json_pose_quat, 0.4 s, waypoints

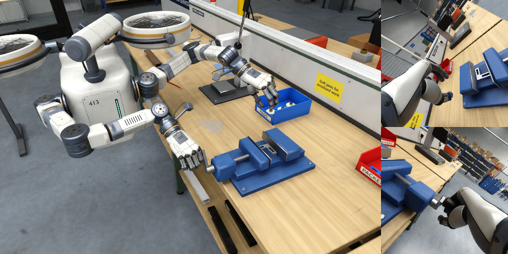R 434 231 980, 27 19 -94, 93 18 31, 0, tips 14 32 124, 20 31 76, 6 34 78, -10 36 102, -21 39 95. L 357 538 1092, 27 32 -91, -90 -25 -36, 35, tips 15 -22 125, 24 -72 125, 7 -72 125, -10 -40 66, -22 -39 60. Camera 1019 -1 1605, -76 28 -59, 38 92 -6
{"right": {"position": [0.434, 0.231, 0.980], "rotation": [0.047, 0.619, 0.767, 0.163], "gripper": 0.000, "thumb": [0.014, 0.032, 0.124], "index": [0.020, 0.031, 0.076], "middle": [0.006, 0.034, 0.078], "ring": [-0.010, 0.036, 0.102], "little": [-0.021, 0.039, 0.095]}, "left": {"position": [0.357, 0.538, 1.092], "rotation": [0.215, -0.789, 0.575, -0.014], "gripper": 0.035, "thumb": [0.015, -0.022, 0.125], "index": [0.024, -0.072, 0.125], "middle": [0.007, -0.072, 0.125], "ring": [-0.010, -0.040, 0.066], "little": [-0.022, -0.039, 0.060]}}

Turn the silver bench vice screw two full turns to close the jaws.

{"right": {"position": [0.517, 0.231, 0.971], "rotation": [0.045, 0.621, 0.765, 0.163], "thumb": [0.014, 0.035, 0.125], "index": [0.019, 0.034, 0.082], "middle": [0.005, 0.034, 0.078], "ring": [-0.010, 0.035, 0.102], "little": [-0.019, 0.039, 0.094]}, "left": {"position": [0.357, 0.538, 1.091]}}
